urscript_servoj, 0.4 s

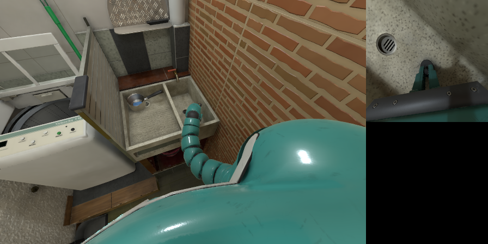R joints 39 7 -27 20 -54 -29 6, 651 -310 28, 22 -16 -96, -59 -81 0, 9. Torso joints 734. Camera 149 -27 848, 53 -19 -83, -34 -94 0
servoj([0.6826, 0.1145, -0.4791, 0.3438, -0.9464, -0.5074, 0.1123])
rq_move(233)
set_torso([0.734])

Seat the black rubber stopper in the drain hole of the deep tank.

servoj([0.6855, 0.1371, -0.4857, 0.3354, -0.9265, -0.5237, 0.0668])
rq_move(255)
